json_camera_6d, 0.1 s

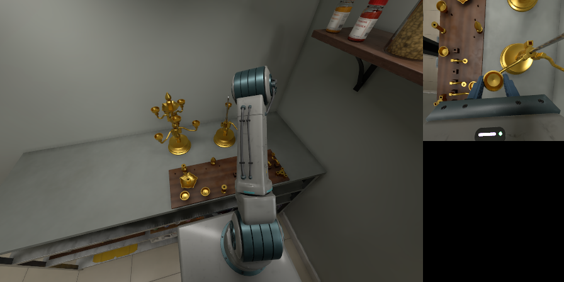R 187 -89 862, -32 72 61, -38 -69 62, 42. Base. Camera 783, 0 -66 -75
{"arm": {"position": [0.187, -0.089, 0.862], "rotation": [-0.869, 0.033, -0.493, -0.377, -0.690, 0.618], "gripper": 0.042}, "base": [0.000, 0.000, 0.000]}

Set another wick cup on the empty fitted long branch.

{"arm": {"position": [0.201, -0.110, 0.881], "rotation": [-0.870, 0.034, -0.493, -0.376, -0.693, 0.615], "gripper": 0.032}, "base": [0.000, 0.000, 0.000]}
